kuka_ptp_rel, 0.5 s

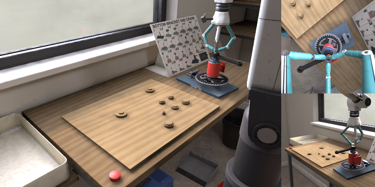R joints 62 106 -87 90 -82 66 -117, 279 -650 165, 0 0 -100, 18 -98 0, 18, tips 0 -15 167, 13 8 167, -14 8 167. Torso joints 498. Base. Camera 13 477 532, 46 -76 -46, -86 -52 0

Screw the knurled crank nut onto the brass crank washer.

PTP_REL {A1 -1.70, A2 -0.03, A3 0.74, A4 0.23, A5 0.10, A6 -1.18, A7 20.97}
GRIP(3.4)
